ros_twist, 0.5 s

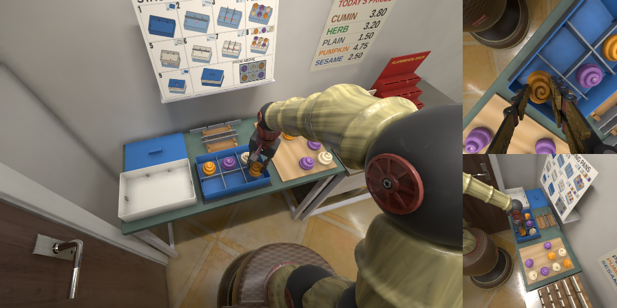R 452 76 101, 3 5 -100, 51 86 6, 36. Base. Camera 46 190 769, 57 -2 -82, -3 -100 0

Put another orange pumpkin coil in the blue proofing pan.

twist: {linear: {x: 0.001, y: 0.002, z: -0.093}, angular: {x: -0.03, y: 0.01, z: 0.01}}
gripper: {position: 0.068}
cmd_vel: {linear: {x: 0.000, y: 0.000}, angular: {z: 0.000}}
